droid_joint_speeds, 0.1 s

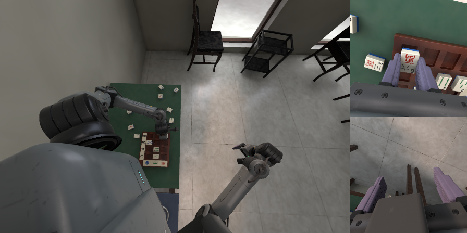R joints 21 -5 -14 84 1 -105 13, 535 -119 218, 0 0 -100, 0 -100 0, 94. L joints -5 48 -41 112 -62 -56 -101, 216 245 67, 0 0 -100, -54 -84 0, 31. Torso joints 621. Base. Head 59 69. Camera 189 48 928, 19 31 -93, 86 -51 0

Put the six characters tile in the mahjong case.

[0.00, 0.00, 0.00, 0.00, 0.00, 0.00, 0.00, 0.00, -0.02, 0.00, -0.04, -0.07, 0.16, 0.01, -0.14, 1.00, 0.000, 0.000, 0.000, 0.00, 0.00, 0.00]
